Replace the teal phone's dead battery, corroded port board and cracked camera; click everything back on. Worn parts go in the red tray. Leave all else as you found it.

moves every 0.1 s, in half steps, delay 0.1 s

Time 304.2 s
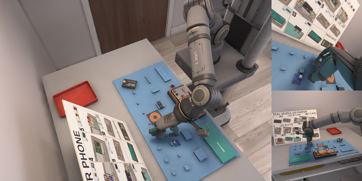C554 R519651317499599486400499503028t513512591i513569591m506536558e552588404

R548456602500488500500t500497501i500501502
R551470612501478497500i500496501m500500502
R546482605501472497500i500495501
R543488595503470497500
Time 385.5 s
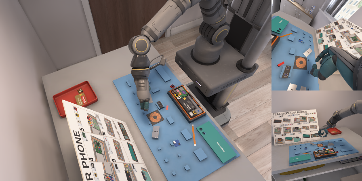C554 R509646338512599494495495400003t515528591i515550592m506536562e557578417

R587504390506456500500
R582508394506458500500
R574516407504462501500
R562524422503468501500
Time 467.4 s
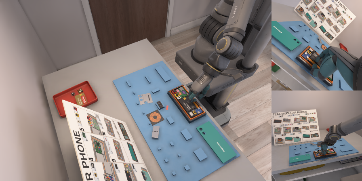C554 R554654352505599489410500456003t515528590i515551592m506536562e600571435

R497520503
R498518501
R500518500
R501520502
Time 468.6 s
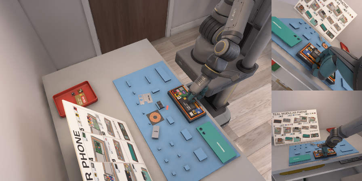C554 R553655352505599489410500456003t515528590i515552594m506536562e600571435

Ri501499498
hold
Ri500499498
hold
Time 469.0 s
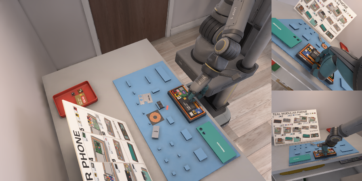C554 R553655352505599489410500456003t515528590i515551592m506536562e600571435

R496490499500494500500t500495500i499504499
R491472499501482497500
R480458496502472495500
R463458496504462492500t500499500
R447468493506458492500
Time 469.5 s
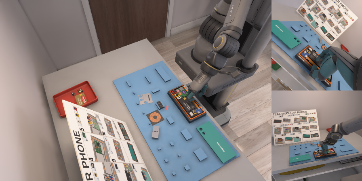C554 R551649352509599491416502445009t515524590i515555591m506536562e598571438

R438482492506456494500
R433490489506456494500
R431496490505456496500
R431500490505454496500
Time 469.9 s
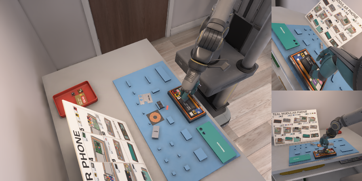C554 R543647350514599497430507429009t515524590i515555591m506536562e588570435

R433504489507454496500
R435510490507454496500
R437518490507454496500
R447528493505460496500
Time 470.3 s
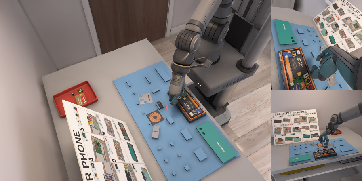C554 R532648349517599505451512414009t515524590i515555591m506536562e579570426

R465540495504466499500
R480538498502478499500
hold
hold
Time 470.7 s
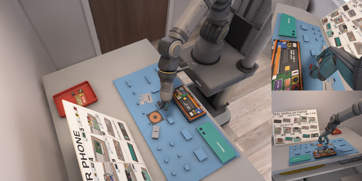C554 R526654348516598510468515407009t515524590i515555591m506536562e573572421

R498502501
hold
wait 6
R498512501500496500500
R498524501500492500500
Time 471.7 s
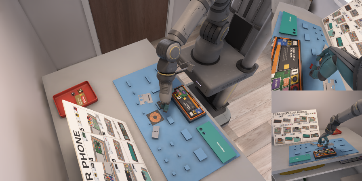C554 R526654348516598510468515406009t515524590i515555591m506536562e572572421

R499532503502490499500
R499532503
R501526502500494500500
R500520500
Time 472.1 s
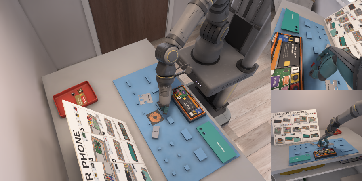C554 R526660348516598512473516405009t515524590i515555591m506536562e570573419

R500514500
R498510501
hold
hold
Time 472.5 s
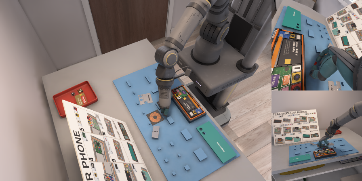C554 R526662348516598511474515405009t515524590i515555591m506536562e569573418

hold
Rt500505500i501496500
hold
Ri500496500
Rt500499500i500499500
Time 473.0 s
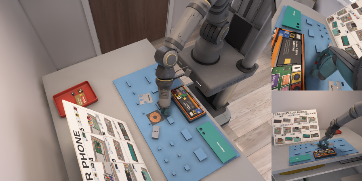C554 R526662348515598511473515405005t515526591i515553592m506536562e569573418

Rt500501498i500497498m500500499
Rt500504497i501494497m500500497
Rt501506497
Rt501507497i501494497m500500497
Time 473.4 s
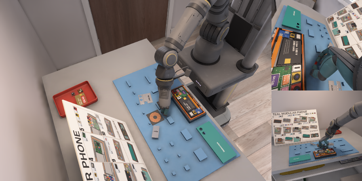C554 R526662348516598511474515405006t515526590i515552591m506536560e569573418

Rm500500497
hold
Rm500500497
hold
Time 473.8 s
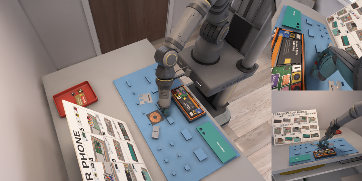C554 R526662348516598511474515405006t515526590i515552591m506536557e569573418

hold
R500496500m500500498
R500494500
R498488501
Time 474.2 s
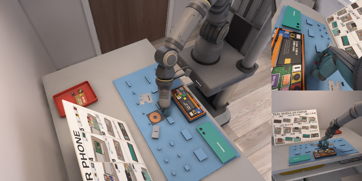C554 R526662348516598511473515405006t515526590i515552591m506537554e570573418

R499482503m500501499
R499476503
R499470503
R498466501
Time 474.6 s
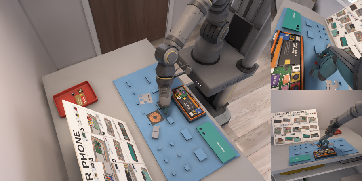C554 R526658348515598511473515405006t515526590i515552591m506537553e571573419

R500466500
R500476500
hold
hold
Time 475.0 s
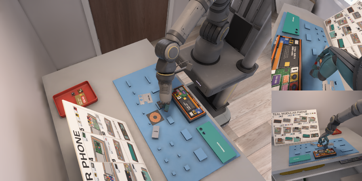C554 R526654348516598511473515405006t515526590i515552591m506537553e572572420

hold
hold
R501480502498492501500
R503464503494482502500
R513454508491470503500
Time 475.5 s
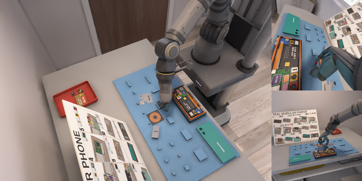C554 R526652348515598511477514404006t515526590i515552591m506537553e573572421

R524460513489460504500
R534472518486456503500
R539482521486452503500
R541490522485452501500
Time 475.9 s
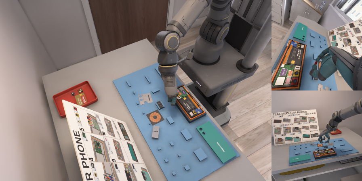C554 R531646350510599507500507400006t515526590i515552591m506537553e575571425

R544498523485452501500
R544502523485454499500
R544508523485454499500
R539518521486454496500
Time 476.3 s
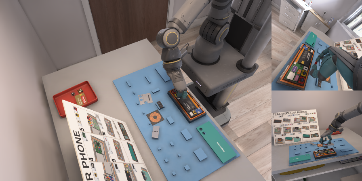C554 R538646354509600501526499404006t515526590i515552591m506537553e577570427

R531528517486454496500
R519536512490462495500
R509540508492472496500
R503530503
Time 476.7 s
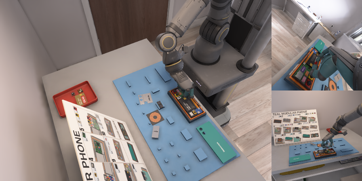C554 R542651356511599497547492412006t515526590i515552591m506537553e574571425

hold
hold
hold
hold
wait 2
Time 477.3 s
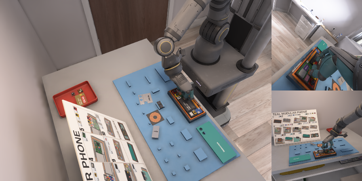C554 R543654356512599496550491414006t515526590i515552591m506537553e573572424

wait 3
R498504501499500498500
R498508501501500497500
R498512501
R498510501
R498510501
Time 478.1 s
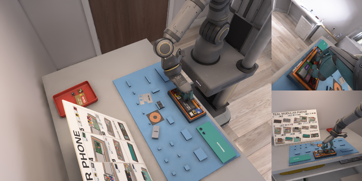C554 R543655356513599497549491414006t515526590i515552591m506537553e572572423

R498510501
R498510501
R499512503
R500512500t499506498i501493497
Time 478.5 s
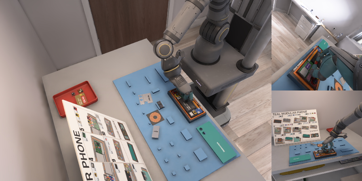C554 R543656356512599497550491414006t515526589i515553591m506537553e571572423

R500514500
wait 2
R498506501
R498502501
R498498501
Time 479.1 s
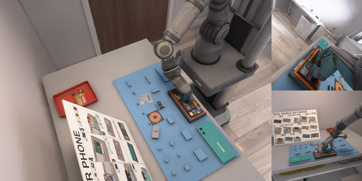C554 R543656356512599497549491414006t515526589i515553591m506537553e571572423

R500496500
R500496500
R500496500
hold
hold
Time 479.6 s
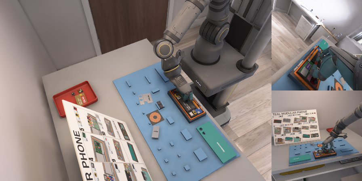C554 R543656356513599497549491413006t514526590i515552592m506537553e572572423

R498496501t500503499i501496498
Rt500500499i500501500
R498492501t500499500
R498490501t500498500i499504501
R498478501500508500500t499493501i499508500m500499504
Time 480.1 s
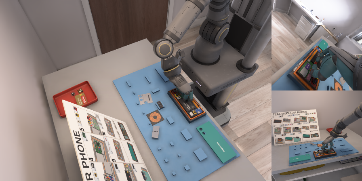C554 R543655356513599497549491414007t514526590i515553592m506537553e572572423

R496468501502518499500t499488501i499512500m500499506
R488466502502530499500t498485503i498515501m500499506
R478470503502540499500t499489502m500500505
R470476504502548499500
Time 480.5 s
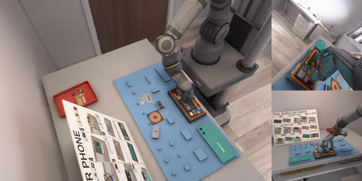C554 R542651356512599496540492409027t513512592i513567593m506536559e576571426

R463480504502550499500m500500502
R461486505502550499500
R460490505502550499500
R460494505503552501500
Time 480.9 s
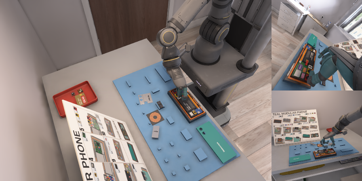C554 R535648357511599494510493401032t513509592i512571593m506536562e579570429

R460496505503552501500
R460496505502552499500
R460496505502550499500
R460496505504550499500
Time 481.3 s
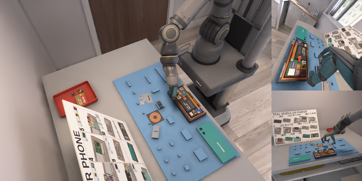C554 R530647357510599492484494402032t513509592i512571593m506536562e582570431

R460498505504550499500
R459498504502550499500
R459500504502550499500
R459500504502552499500
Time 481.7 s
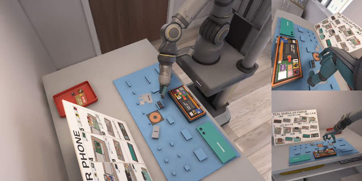C554 R523647358509599492457496410032t513509592i512571593m506536562e583570432

R458500506502552499500
R460502505502552499500
R460502505501550497500
R459504504501550497500
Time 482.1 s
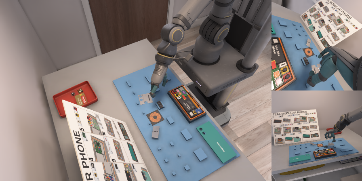C554 R516647359507599491432498426032t513509592i512571593m506536562e583570431

R459506504499550498500
R459508504499552498500
R461510505499552498500
R463514504501552497500
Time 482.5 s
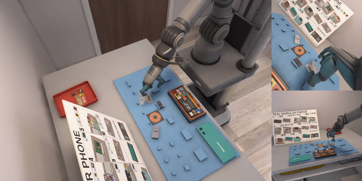C554 R510648359506599489414499448032t513509592i512571593m506536562e580570429

R468520505501550497500
R476528504500544500500
R484534503500536500500
R492528503
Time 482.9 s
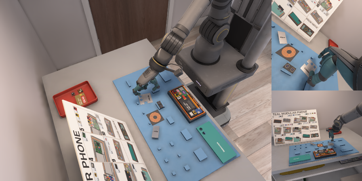C554 R505652359504599489404501473032t513509592i512571593m506536562e575571425

R496516501500512500500
hold
hold
hold
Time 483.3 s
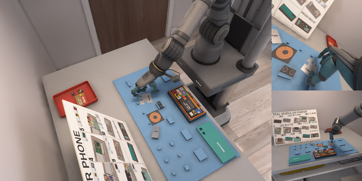C554 R505655360503599489402501480032t513509592i512571593m506536562e574571424

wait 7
R498512501
R498524501
R498532501
R499532498
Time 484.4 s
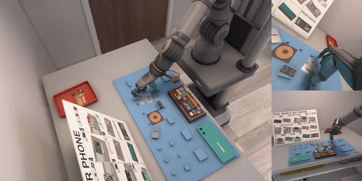C554 R504657360503599489402501480032t513509592i512571593m506536562e573572424

R500526500
R500520500
R498514501
R498510501
